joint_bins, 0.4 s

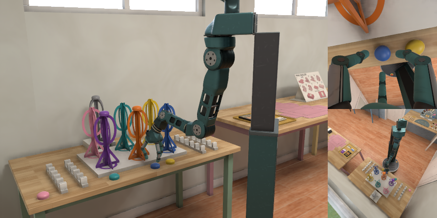R joints 28 9 91 27 -70 135, 457 -149 781, 0 0 -100, -97 -23 0, 72, tips 0 -44 152, 38 22 152, -38 22 153. Torso joints 702. Base. Camera -165 1317 1416, 35 -91 -22, -94 -35 -2

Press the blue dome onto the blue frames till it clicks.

128 128 126 128 130 127 125 128 128 128 128 128 128 128 128 128 128 128 128 128
